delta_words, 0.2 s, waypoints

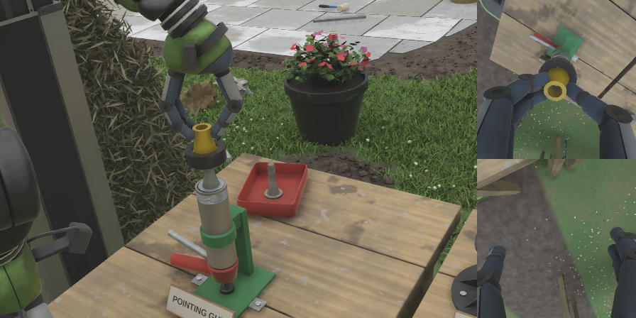R -243 415 373, 5 100 -7, 61 -8 -79, 126, tips 0 -75 146, 12 74 147, -12 74 147. L -86 330 694, -8 100 1, 98 8 -19, 18, tips 0 19 145, 12 -17 147, -12 -17 146. Camera 640, -5 48 87, 99 11 0

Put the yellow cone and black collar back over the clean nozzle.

R right 0 L right 1 down 30 tipaway 0 close 15t500492498i500505498m500505498
